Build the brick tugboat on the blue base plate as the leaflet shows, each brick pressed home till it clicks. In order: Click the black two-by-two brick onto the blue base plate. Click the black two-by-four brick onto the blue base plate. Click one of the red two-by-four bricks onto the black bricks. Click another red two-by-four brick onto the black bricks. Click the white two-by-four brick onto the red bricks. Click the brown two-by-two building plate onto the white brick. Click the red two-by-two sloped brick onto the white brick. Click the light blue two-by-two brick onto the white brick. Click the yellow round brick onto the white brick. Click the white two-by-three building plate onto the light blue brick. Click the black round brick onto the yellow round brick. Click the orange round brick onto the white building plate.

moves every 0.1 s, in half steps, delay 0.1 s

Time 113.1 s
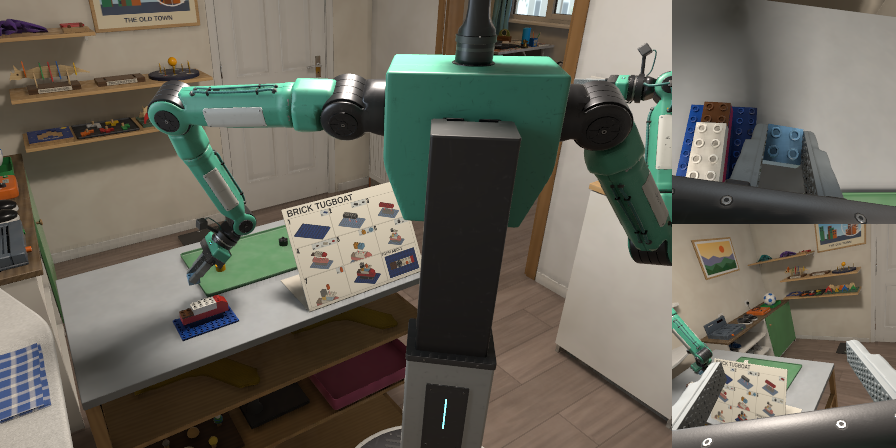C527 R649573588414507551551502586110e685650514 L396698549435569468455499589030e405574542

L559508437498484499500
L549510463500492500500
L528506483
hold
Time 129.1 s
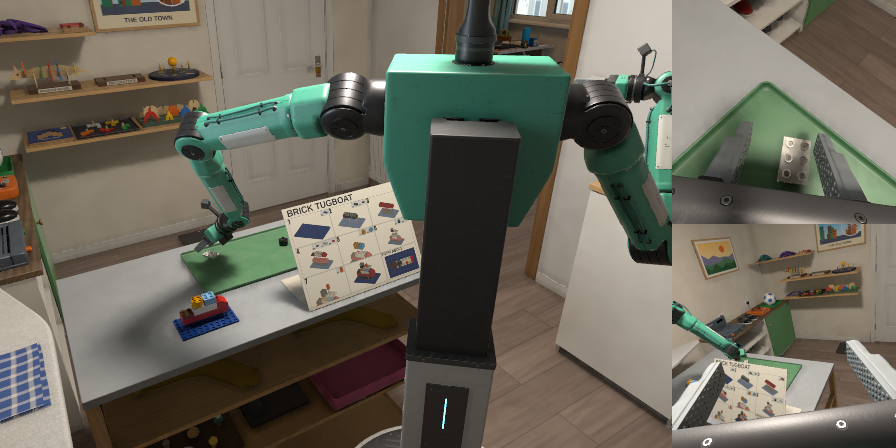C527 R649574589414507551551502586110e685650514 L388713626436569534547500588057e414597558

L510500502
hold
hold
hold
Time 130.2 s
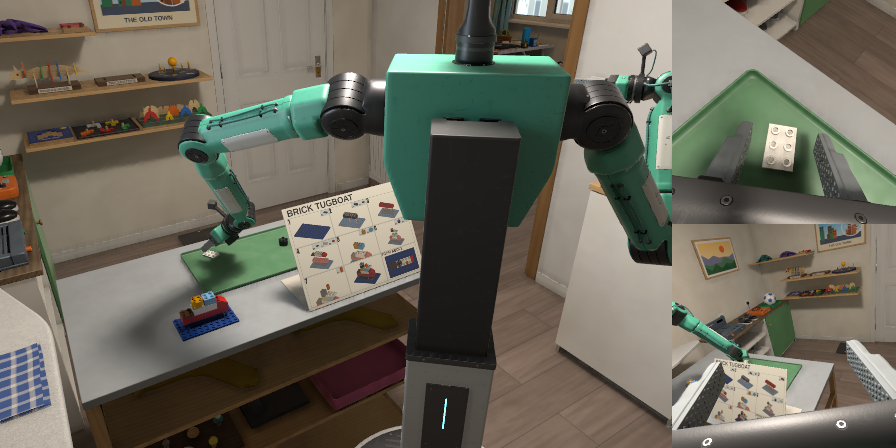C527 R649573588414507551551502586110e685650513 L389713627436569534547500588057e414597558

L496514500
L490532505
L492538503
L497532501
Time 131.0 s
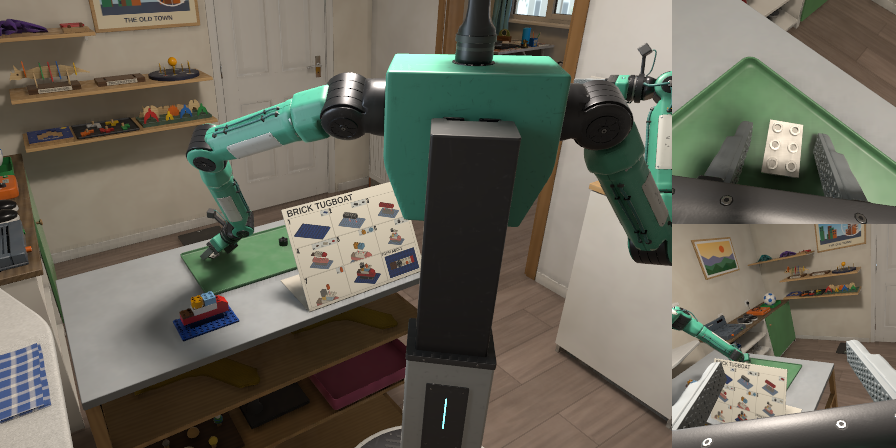C527 R649573588414507551551501586110e685650513 L388721628436569534547500588057e417604560

L503498499501500498460
L501498498500500500460
L501498498500500500467
hold
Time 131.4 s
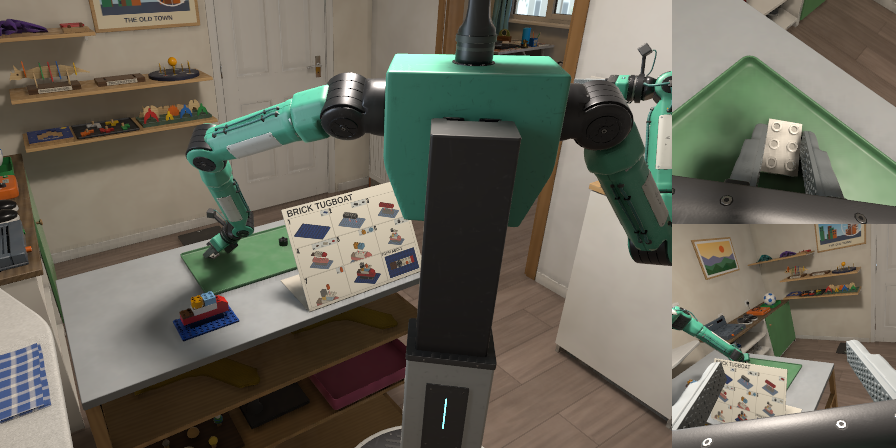C527 R649574588414507551551502586110e685650513 L388721628437570534547500588031e417604560

hold
L501474498
L497452492e481460493
L475450471500498500500
L456460444500494500500
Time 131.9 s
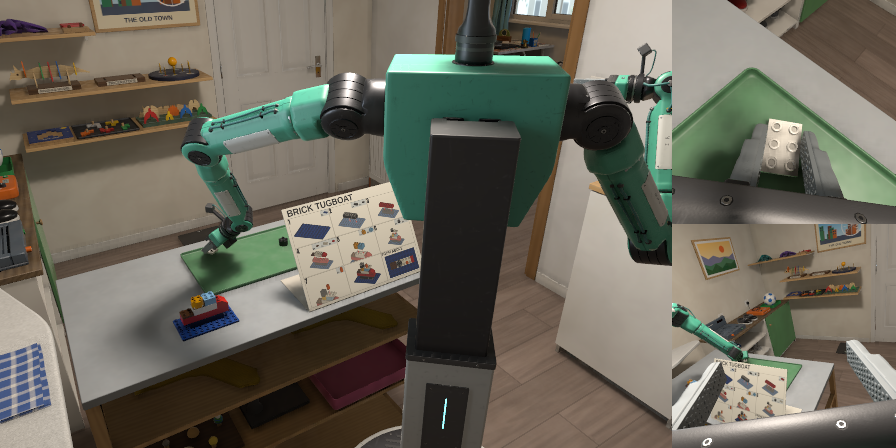C527 R649574589414507551551502586110e685650514 L386714626436570534546500589031e414597558

L452464421500484500500
L464466406500476500500
L480466398500470500500
L490468395500466500500
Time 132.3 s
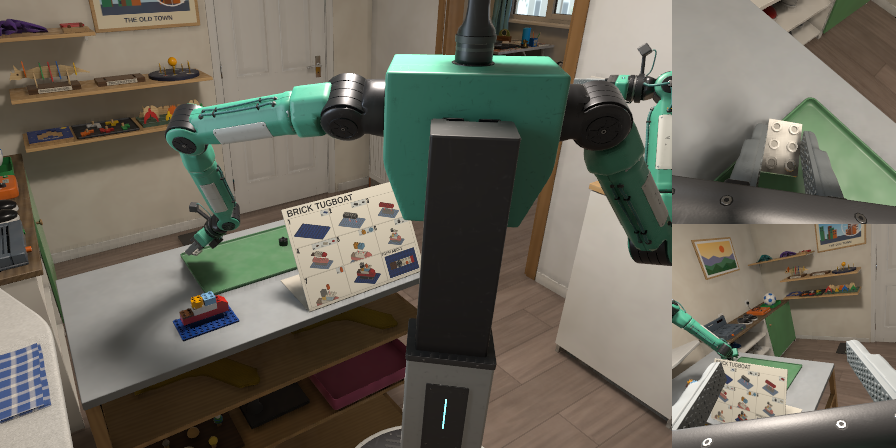C527 R649573588414507551551501586110e685650514 L377707607432570523532499595031e409587550

L500470397497464501500
L508472398497462501500
L514474400500462500500
L517478401500464500500
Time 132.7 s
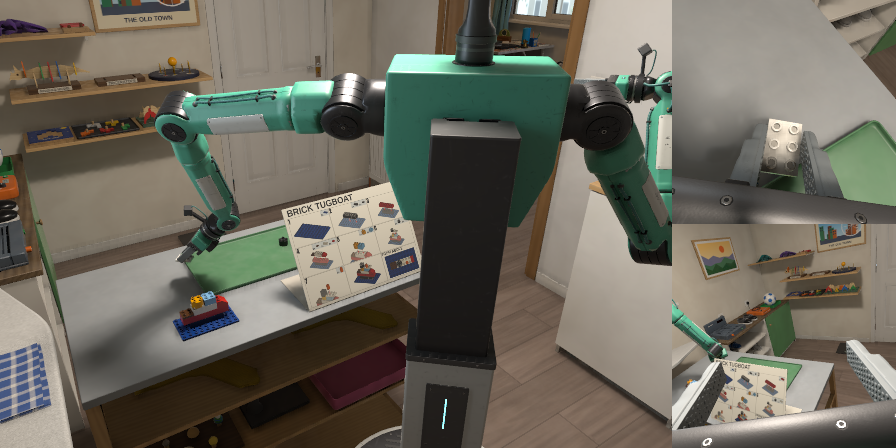C527 R649573589414507551551502586110e685650514 L378701585428569504505500600031e406578545

L525480404500464500500
L531480405498462499500
L537480405498462499500
L541482407500464500500
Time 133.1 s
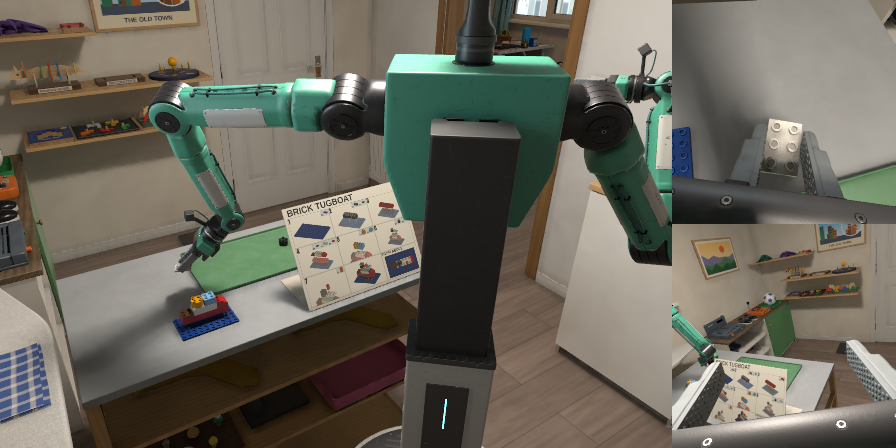C527 R649573588414507551551502586110e685650514 L384697565430570484478500597031e405573542

L550486406500464500500
L561490410498466499500
L572496421498470499500
L578500434500476500500
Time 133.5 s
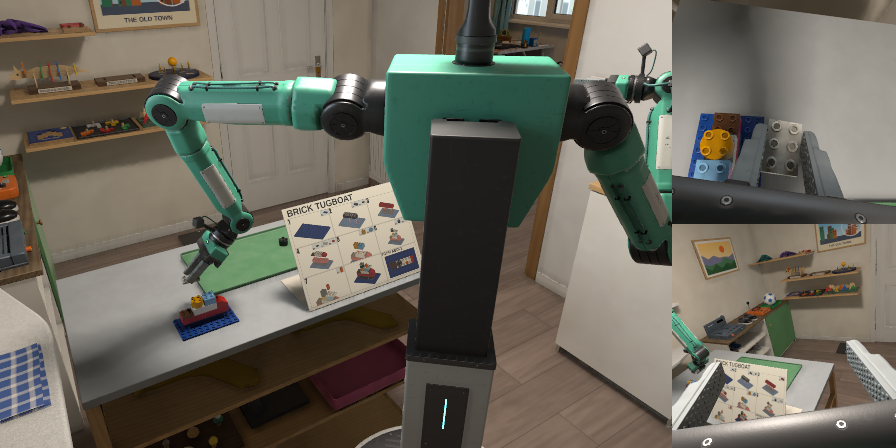C527 R649573588414507551551502586110e685650514 L399695544437570466452500588031e405570541

L570506459500486500500
L554508478
L530506490
hold
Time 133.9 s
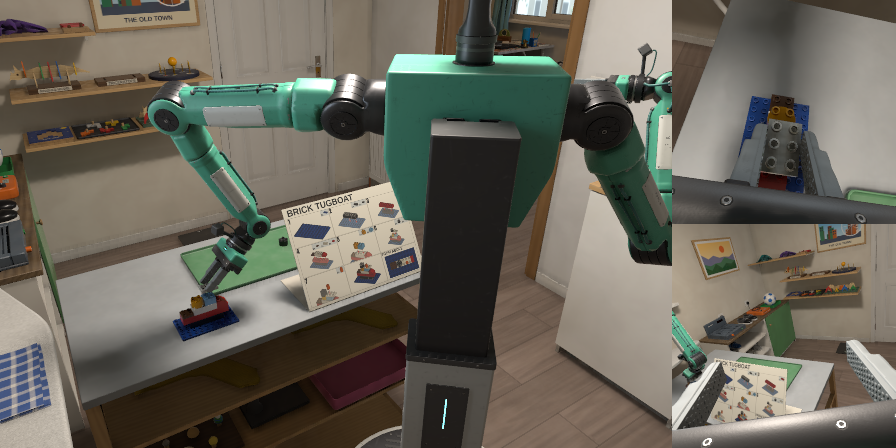C527 R649574589414507551551502586110e685650514 L408696540438569463449500586031e405574542

hold
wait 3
L502498501
hold
L501500498
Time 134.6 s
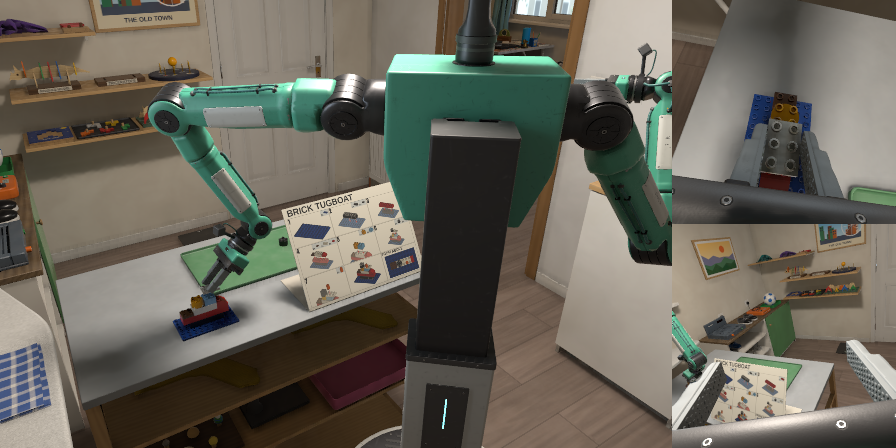C527 R649574588414507551551502586110e685650514 L408696540438570463449500586031e405575542

hold
hold
L501504498500498500500
L501510498
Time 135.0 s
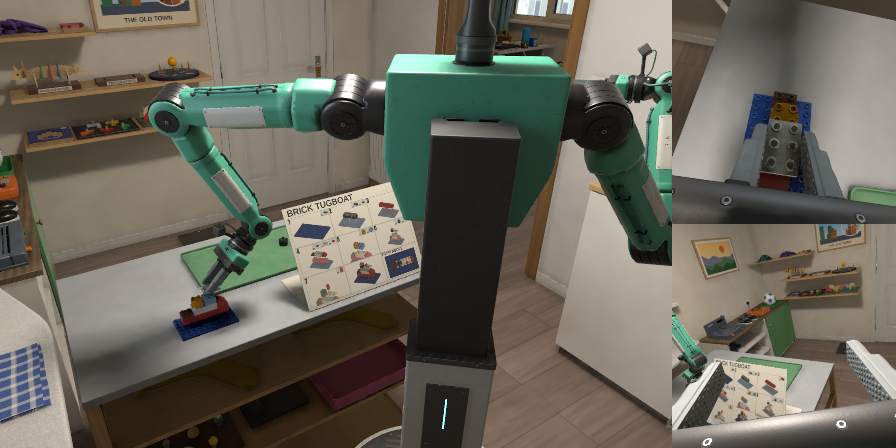C527 R649573588414507551551502586110e685650514 L408697540438570463449500586031e406575543

L500512500
L501510498
L501508498
L501506498
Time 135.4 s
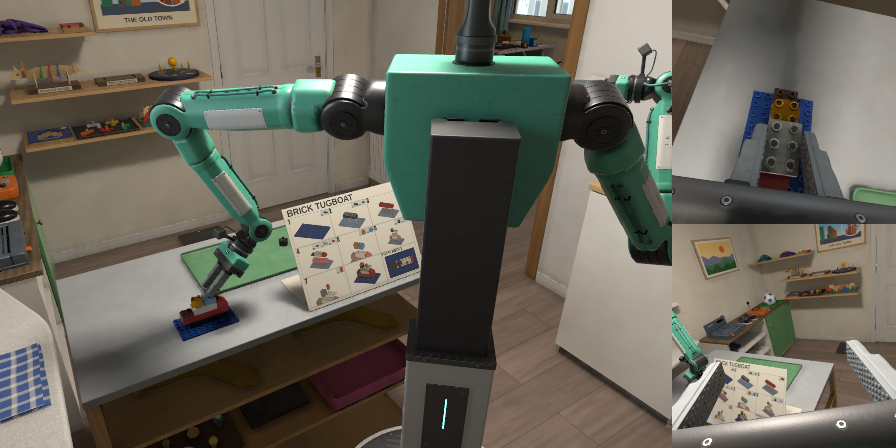C527 R649574589414507551551502586110e685650514 L408699540439569463448500586031e406577543

L503504499
L501504498
L501502498
L501502498500500500500
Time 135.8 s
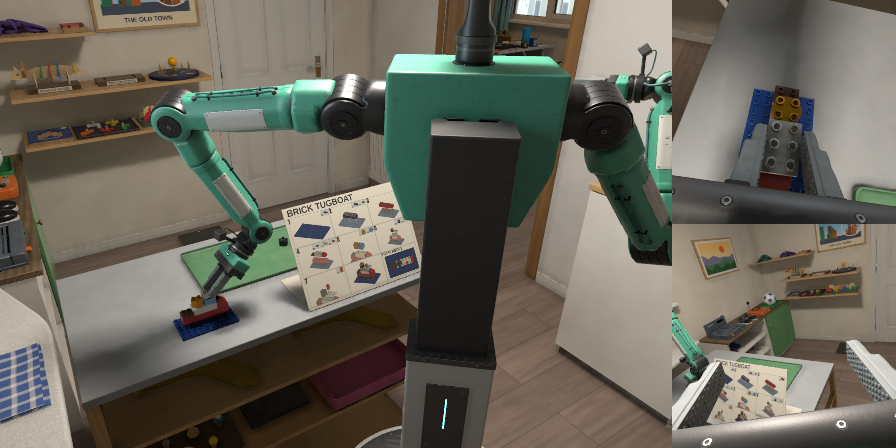C527 R649574588414507551551502586110e685650514 L408700541438569463448500586031e406578544

hold
hold
L501508498501500498500
L501516498501500496500
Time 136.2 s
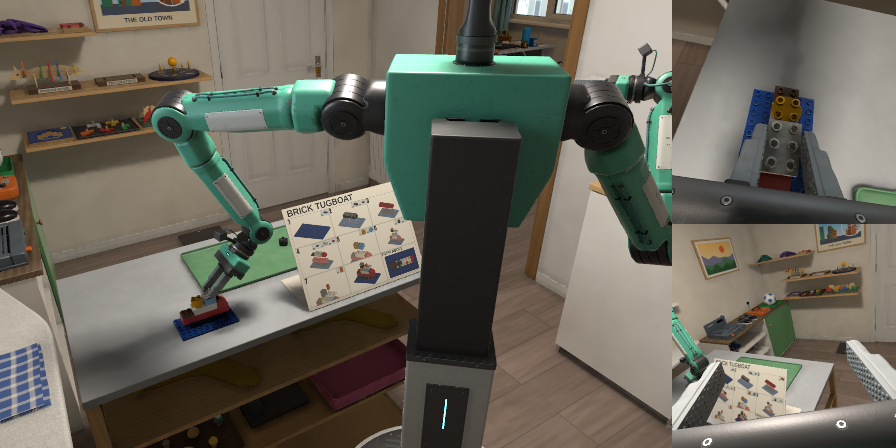C527 R650574588414507551551502586110e685650514 L408701541438569462448500586031e406579544

L501518498
L501520498502500494500
hold
hold
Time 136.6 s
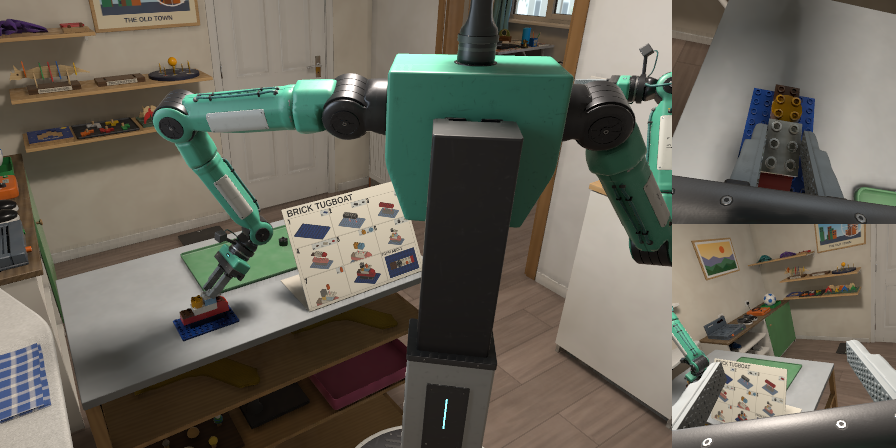C527 R650574588414507551551502586110e684650514 L408701540438569463448500586031e406579544

hold
L501510498501500496500
L501502498501500498514
L501500498500500500500
hold
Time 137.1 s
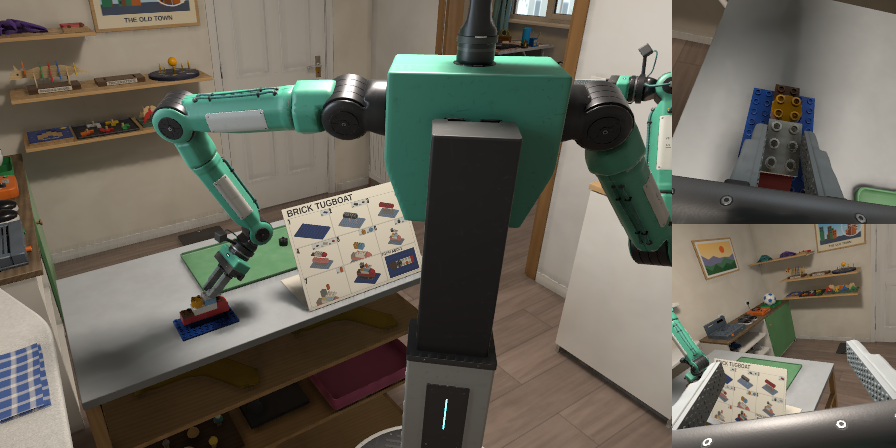C527 R649574589414507551551502586110e685650514 L408702541438569463448500586045e406580544

hold
hold
hold
L501498498
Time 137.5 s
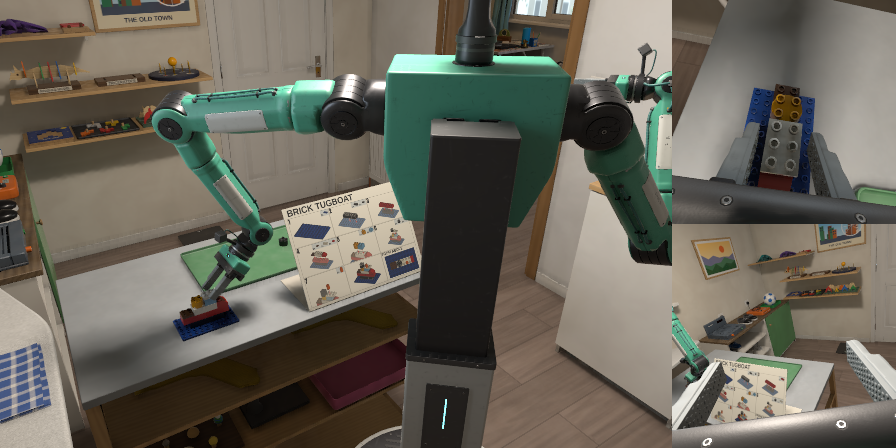C527 R650573588414507551551502586110e685650514 L408701540438569463448500586045e406579544

hold
hold
L501474498
L495452502
L466458525
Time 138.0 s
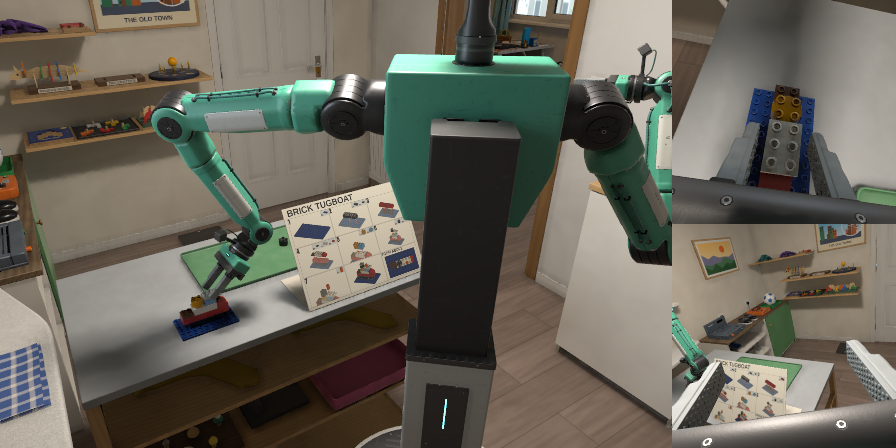C527 R649573589414507551551502586110e685650514 L408698541438569463448500586045e405575542

L439478551500502500500
L429488571498504499500
L434492586500506500500
L447496595500510500500
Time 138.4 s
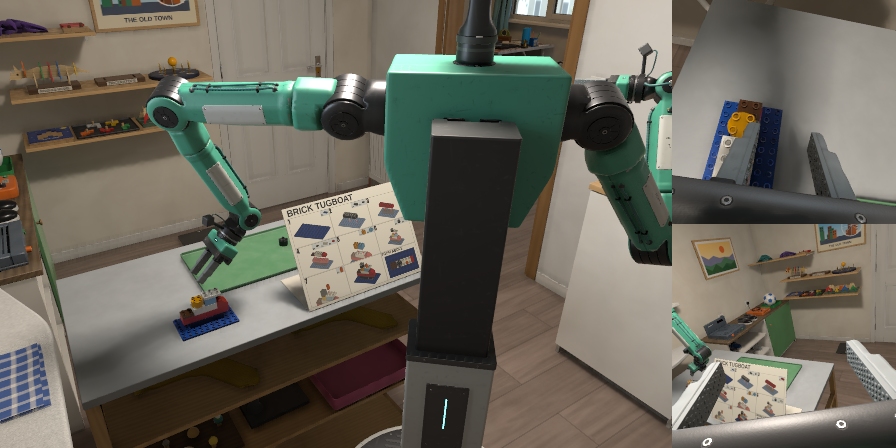C527 R649573588414507551551502586110e685650514 L396693553438569463450501587045e405571542

L460500600499514502511
L473502606501516503500
L487506609501518503500
L498508609499518502500e514544540
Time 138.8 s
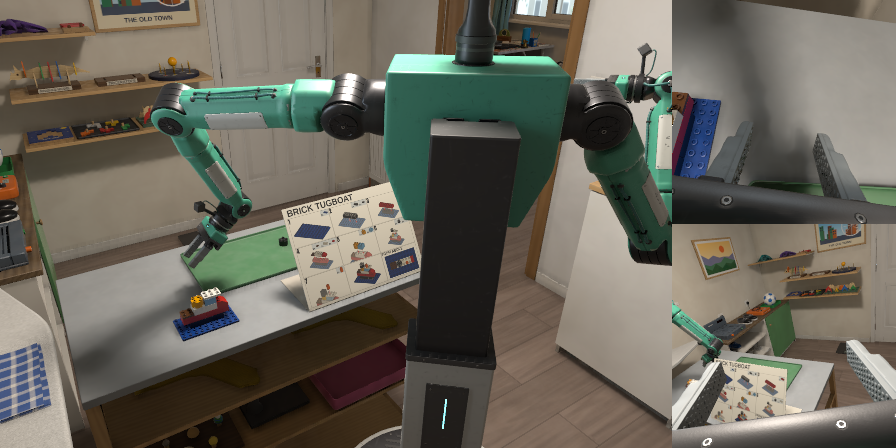C527 R649573589414507551551502586110e685650514 L388694576434568470459501591056e407579546

L509510609499520502500e518546546
L518510612501522503500
L527514605501522503500
L537514603501522503500
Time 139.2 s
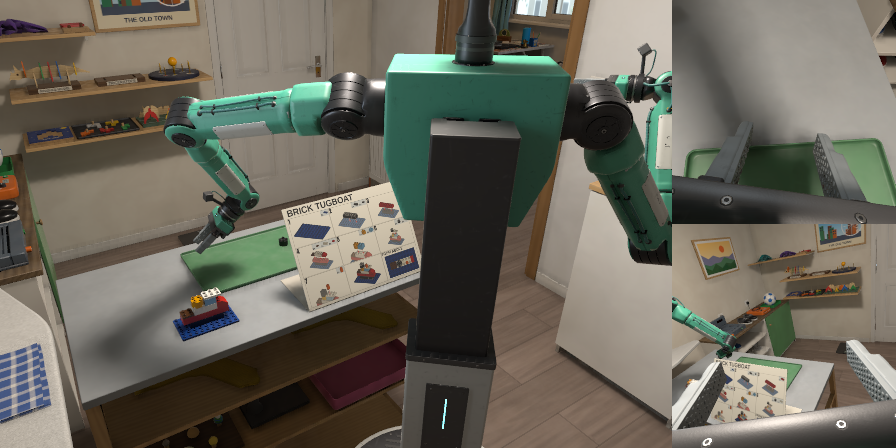C527 R649574589414507551551502586110e685650514 L390697600429567479473501596056e411589556

L545516599501522503500
L552518596501522503500
L560518593501522503500
L568518585501520503500
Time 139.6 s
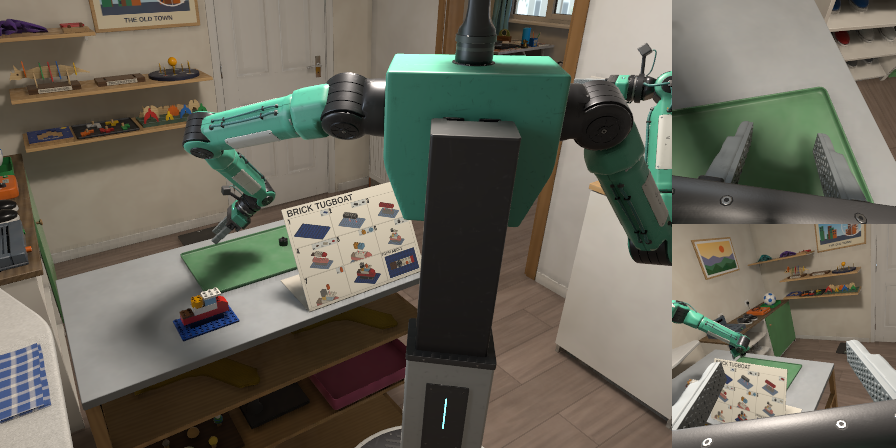C527 R649573589414507551551502586110e685650513 L400701622426566491489501599056e419600566

L574518579501518503500
L582520569501518503500
L588520560501516503500e551536550
L595518548501514503500
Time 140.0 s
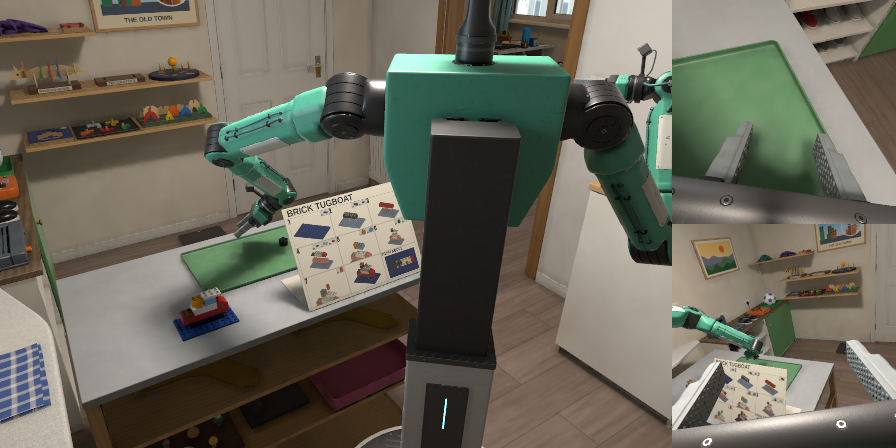C527 R649574589414507551551502586110e685650513 L417706639424565502502500600056e429609577

L601518538502512501500
L604520520500508500500
L600516507500506500500
L583512496
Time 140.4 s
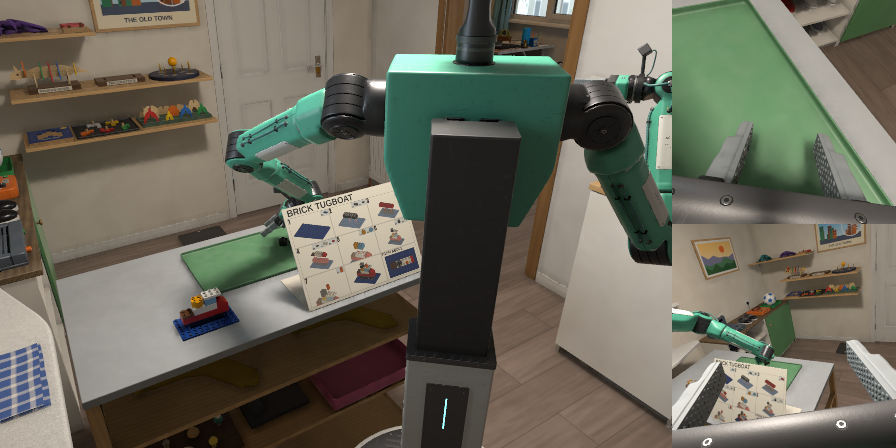C527 R650574589414507551551502586110e685650513 L439710646424564507510500600056e439616584

L561508492
L531504493
L510500495
hold
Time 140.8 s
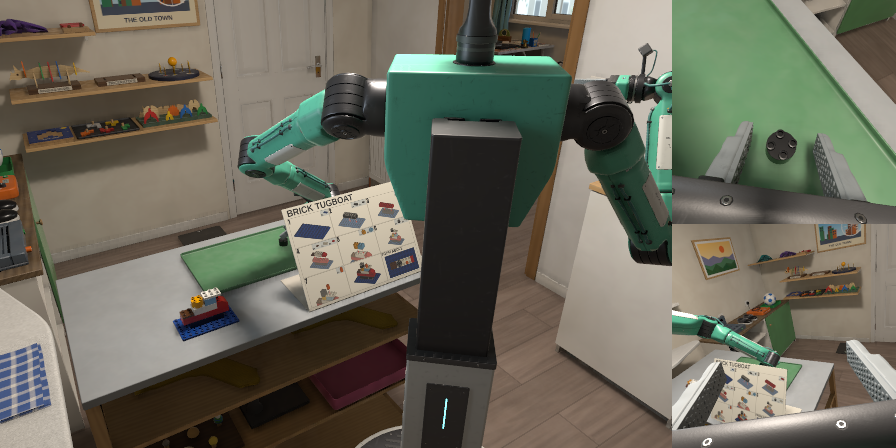C527 R650574588414507551551502586110e685650513 L450712645424564508511500599056e443619585

hold
hold
hold
L491514501
L481528503
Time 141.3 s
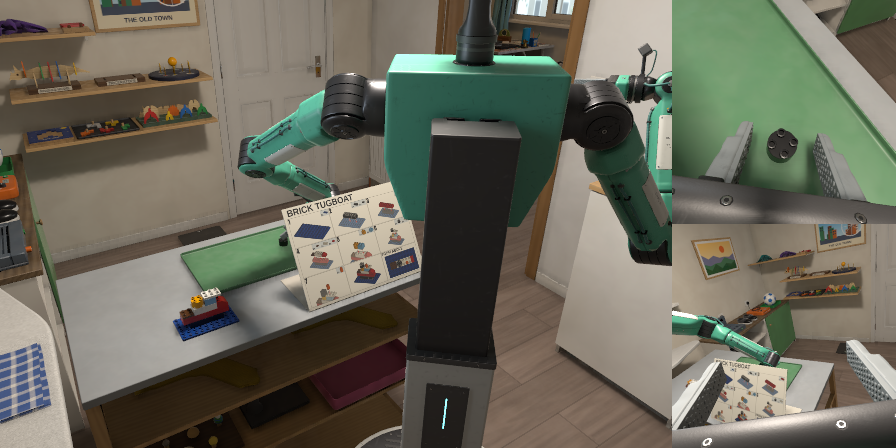C527 R650574588414507551551502586110e685650513 L450712645424564508511500599056e443620585

L487534501
L496530500
L498518499
hold
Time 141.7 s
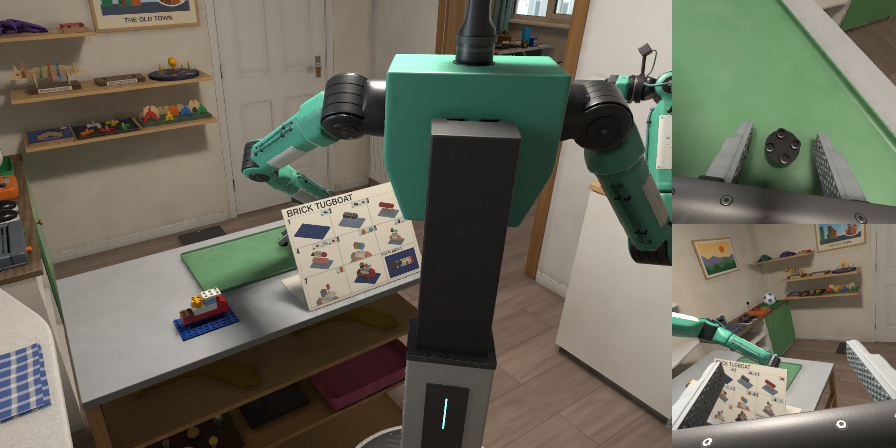C527 R650574589414507551551502586110e685650513 L447719646424564508511500599056e446623585

hold
L501498498500500500460
L501498498500500500460
L501498498500500500460
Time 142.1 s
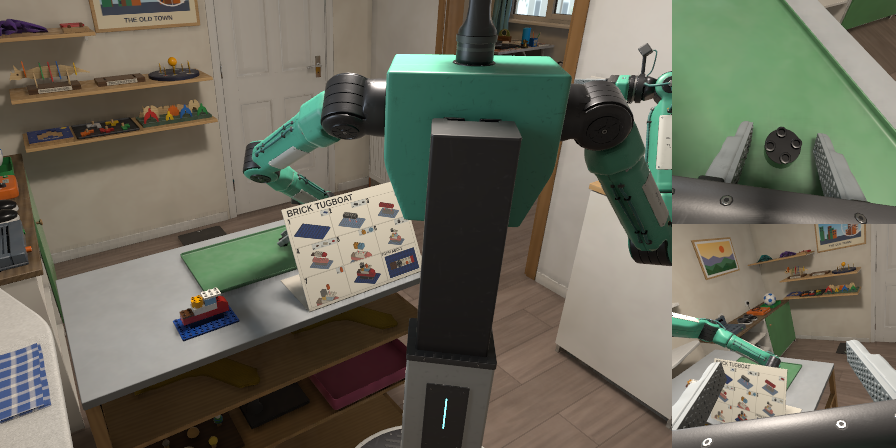C527 R650574588414507551551502586110e685650513 L447720646424564508511500599039e446623585

L501498498500500500469
hold
hold
L501474498e491484505
L493452495e476470501
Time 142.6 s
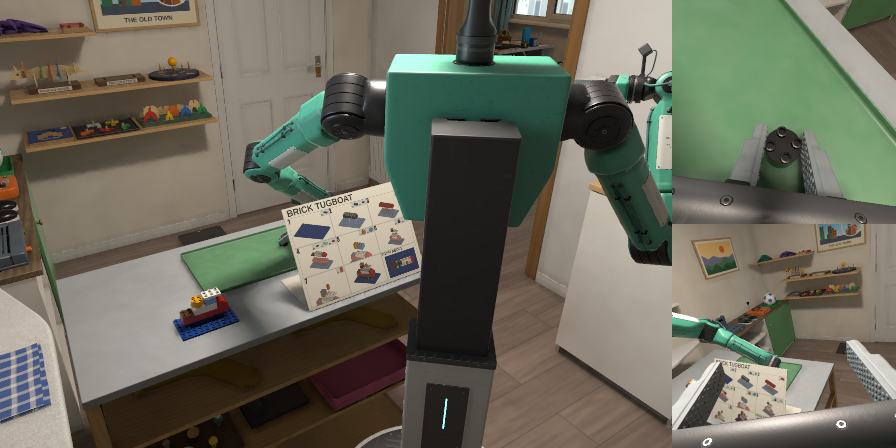C527 R650574589414507551551502586110e685650513 L448718646424564508511500599031e445621586

L462452487500496500500e461466489
L430464475500492500500e453468477
L416470456500486500500
L417472437500480500500
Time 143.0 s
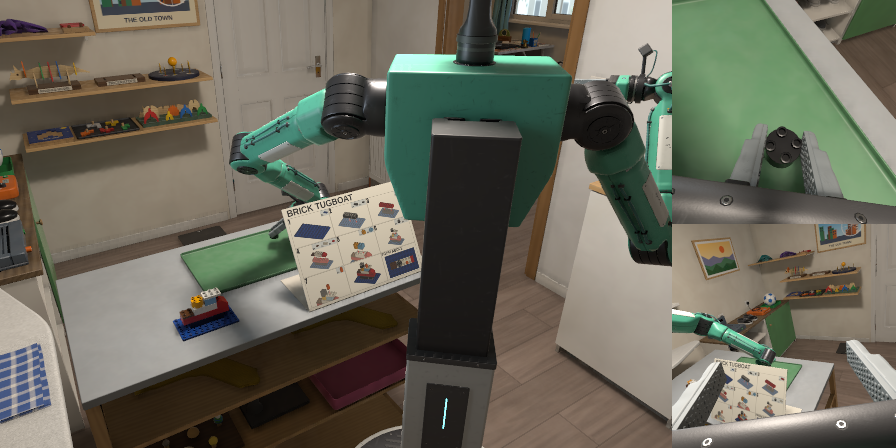C527 R650574588414507551551502586110e685650513 L435709641424564504505500600031e435614581

L424472425500474500500
L432472417500472500500
L438474413500470500500
L442476408499468502500
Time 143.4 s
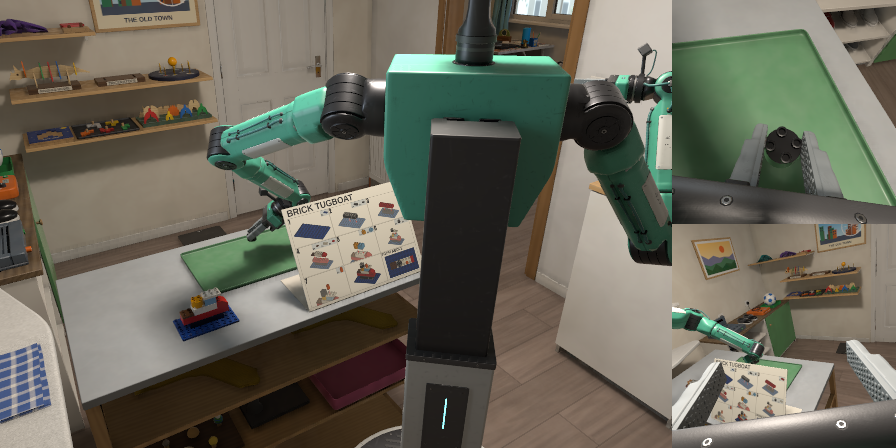C527 R649574588414507551551502586110e685650513 L420704624425565489485500599031e424606571

L445478405499466502500
L450478403500464500500
L453478402500464500500
L456480399500466500500
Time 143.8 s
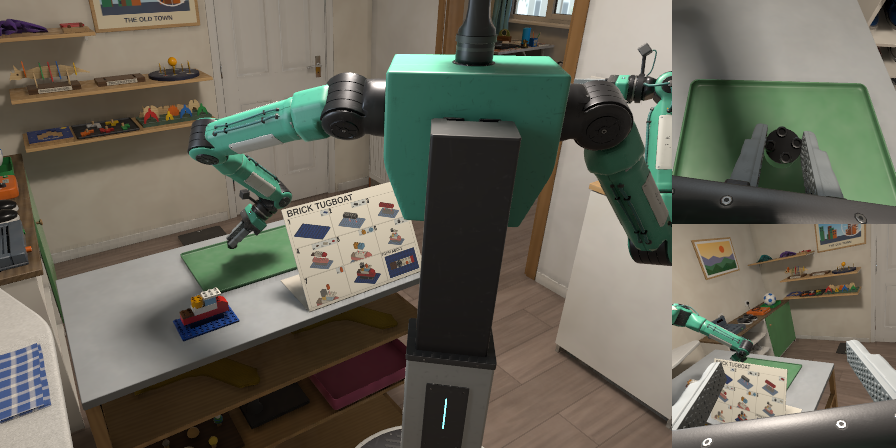C527 R649573588414507551551502586110e685650514 L408699603430564469460500592031e416598561

L461482397500466500500
L465482398498464499500
L468482397498466499500
L471484394500466500500
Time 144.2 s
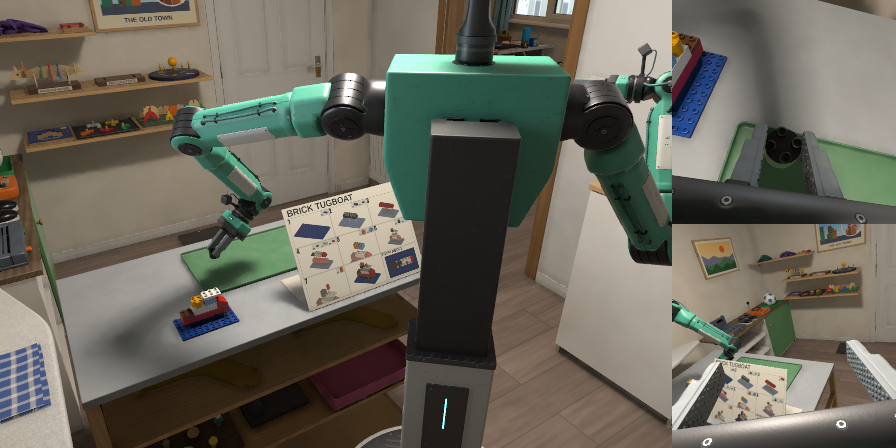C527 R649573588414507551551502586110e685650514 L400696581440564452438500578031e410589552

L476486392500466500500
L482488392500468500500
L489490392500470500500
L493492392500470500500
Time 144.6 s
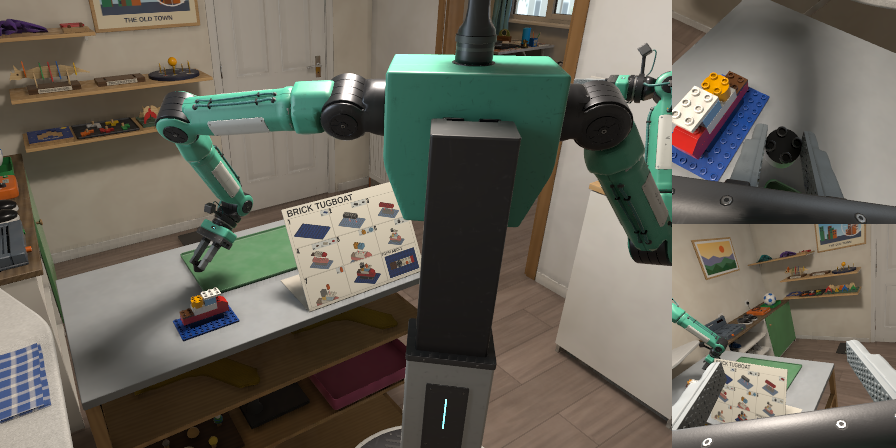C527 R649573588414507551551501586110e685650514 L395693558453564440421499561031e406578545

L506496393500474500500
L515502401500480500500
L523506421498488499500
L526506446
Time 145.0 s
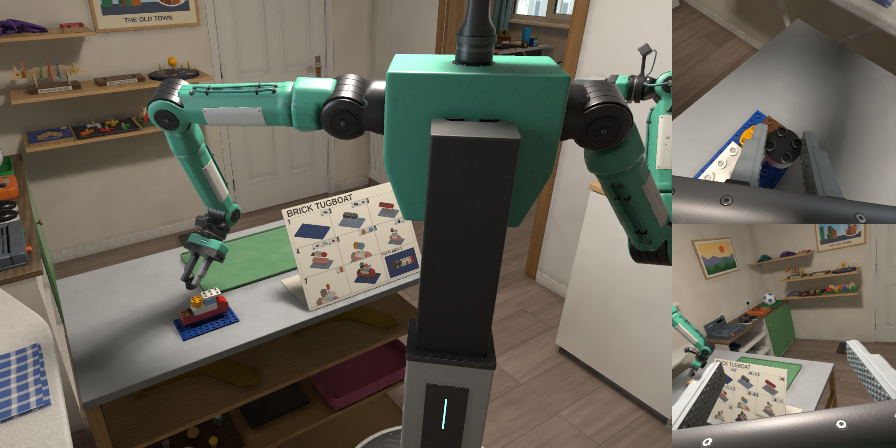C527 R649573588414507551551501586110e685650514 L397694537462564433413500549031e405572542

L517504472
hold
hold
L501498498
hold
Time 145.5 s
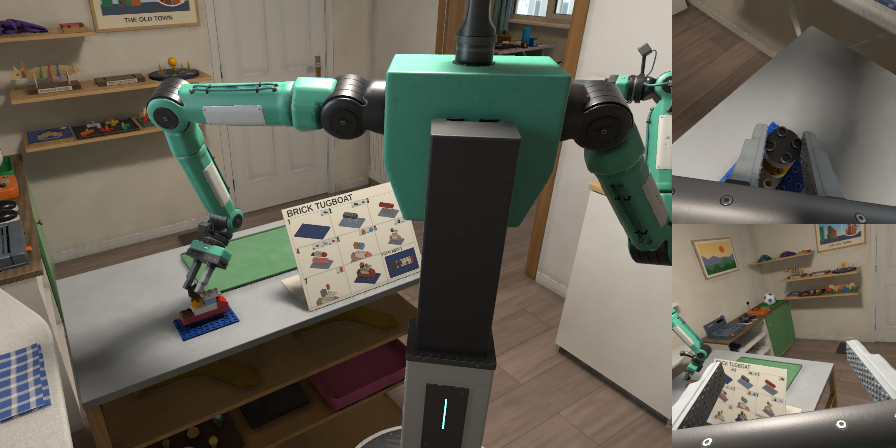C527 R649573589414507551551502586110e685650514 L399695534463564433412500548031e405572542

L501506498
L501512498
L503514499
L506512502
L506508502
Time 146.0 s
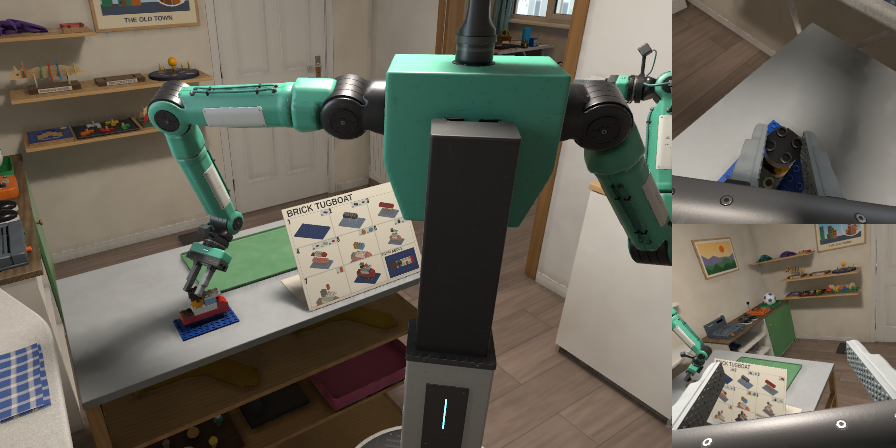C527 R649573589414507551551502586110e685650514 L399697534463564433412500548031e406575543

L503504499
L501504498
L501504498
hold
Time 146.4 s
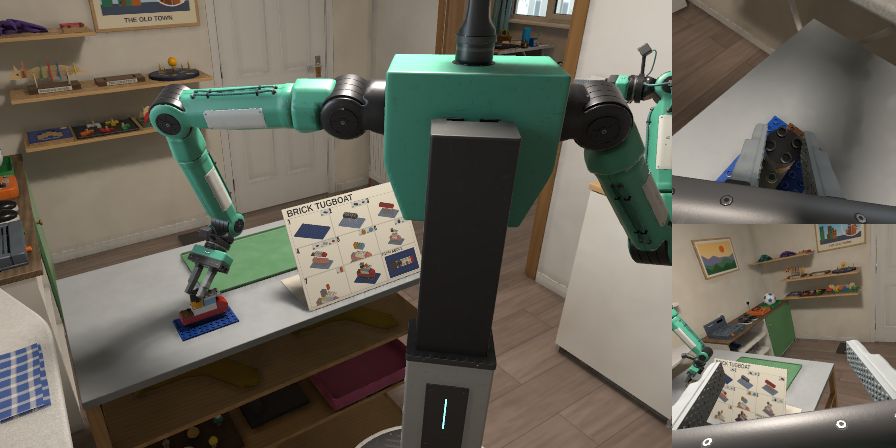C527 R649573588414507551551502586110e685650514 L400698534463564432412500548031e406576543

hold
hold
L501510498503500497500
L501516498
L501518498505500498500
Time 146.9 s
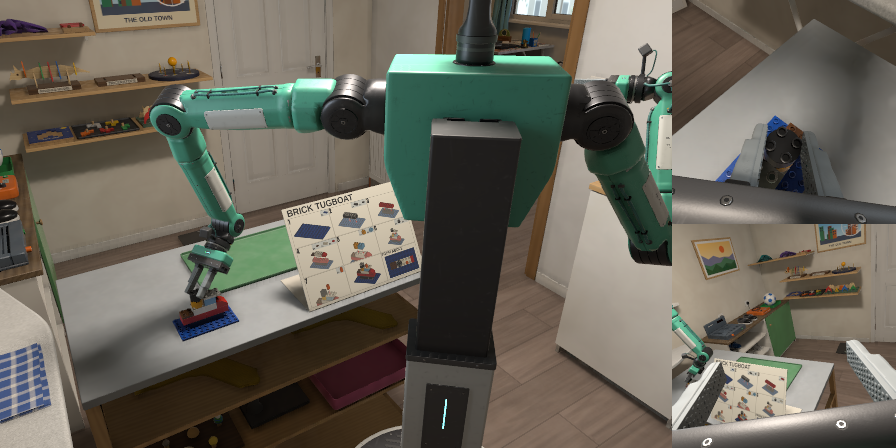C527 R650574588414507551551502586110e685650514 L400699534463564433412500548031e406576543

L501520498
hold
hold
hold
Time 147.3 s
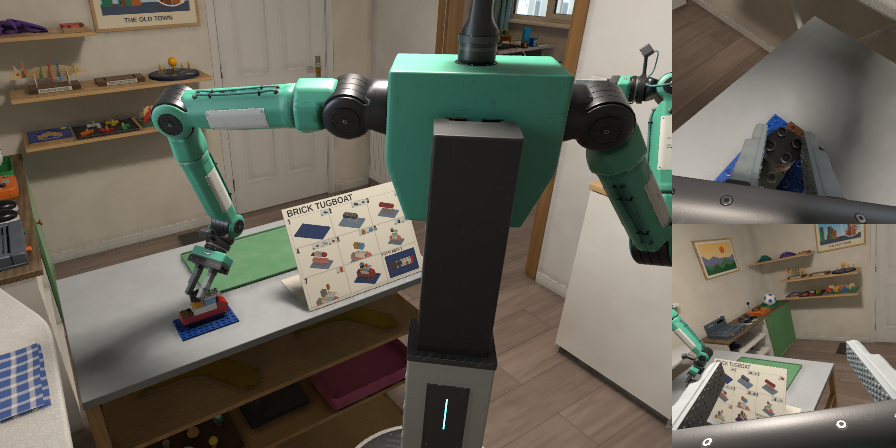C527 R650574588414507551551502586110e684650513 L400699534463564433412500548031e406576543

L501510498501500498500
L501500498500500500515
L501498498
hold
hold
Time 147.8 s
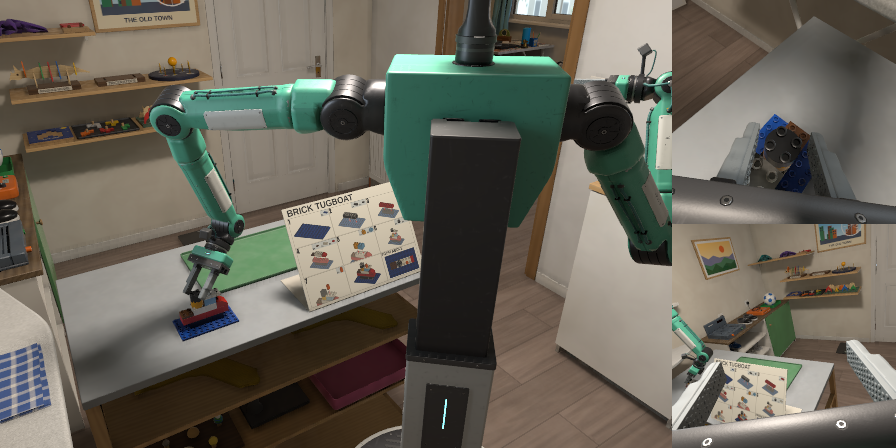C527 R649573589414507551551502586110e685650514 L400699534463564433412500548046e406576543

L503496497
hold
hold
hold
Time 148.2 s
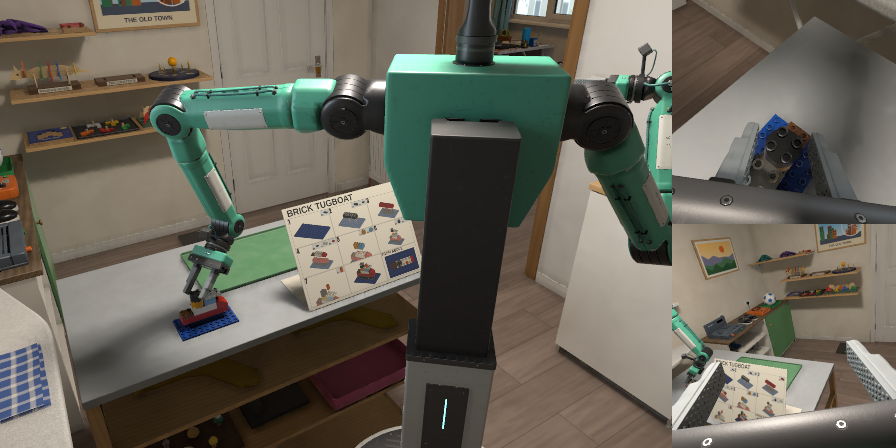C527 R649573588414507551551501586110e685650514 L400699534463564433412500548046e406576543

L501476498
L500454504
L493456534500500500500
L490474569501504498500
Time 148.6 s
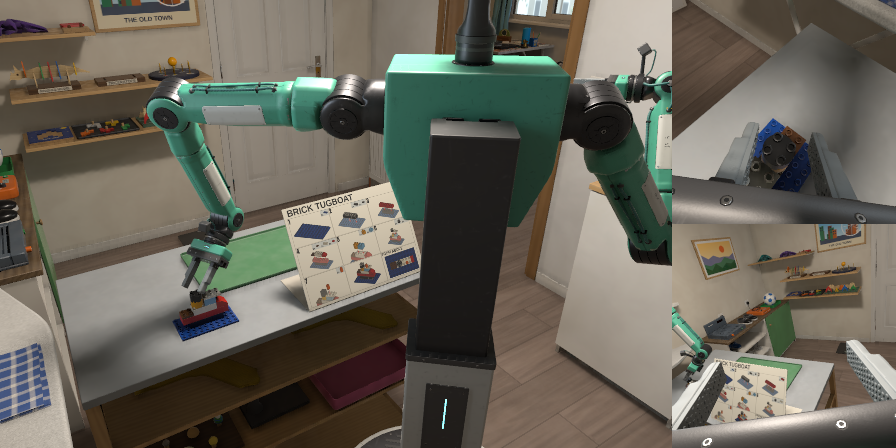C527 R649573588414507551551501586110e685650514 L399692537463564433413500549046e405571542

L500488592501508498500
L514496600503514499500
L525500600504518500500
L535504598505518498495
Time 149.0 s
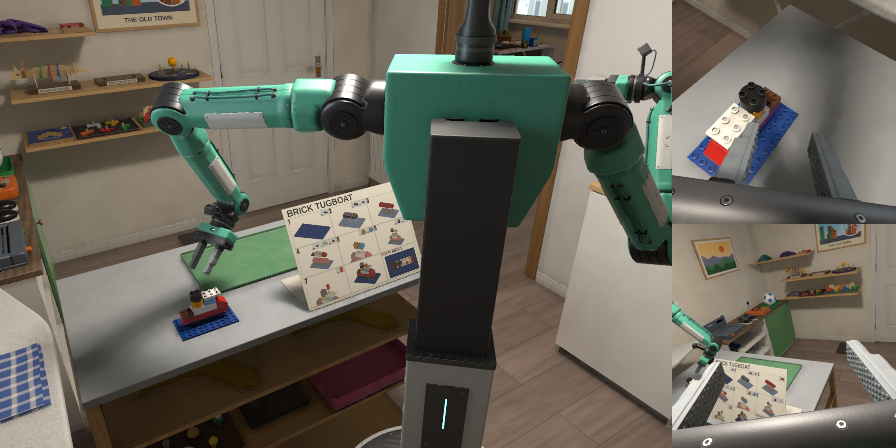C527 R649573589414507551551502586110e685650514 L401691559458566438417500556046e406577545

L541506593503520497500e514546536
L545508593503520497500
L549510594505522498500
L551514589505522498500
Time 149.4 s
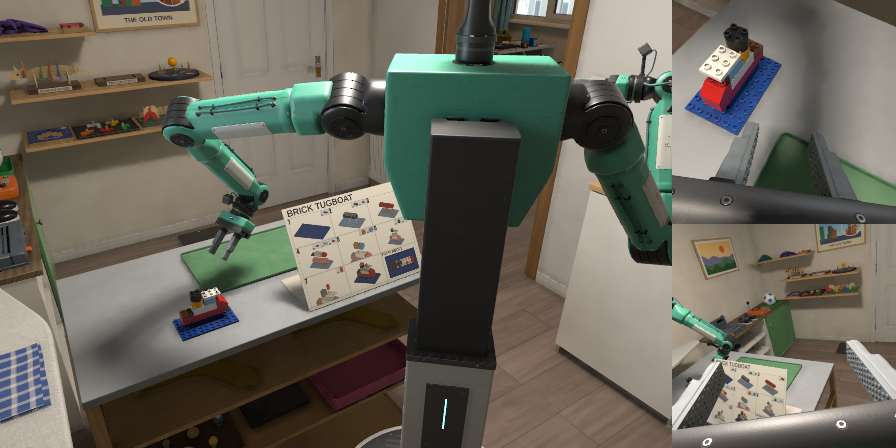C527 R649573589414507551551502586110e684650513 L411694580451569447427500568041e410587553

L555514588506522496500
L559514586504522495500
L559514584504522495500
L562514583504522495500
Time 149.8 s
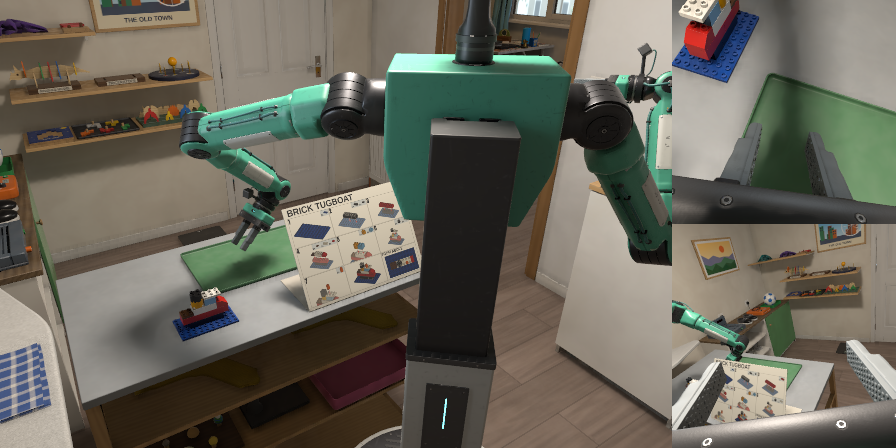C527 R649573588414507551551502586110e684650513 L423697599445572457439501579041e416598562

L565516581503522497500e540540552
L567518580503522497500
L569518577504522495500
L572518574504522495500
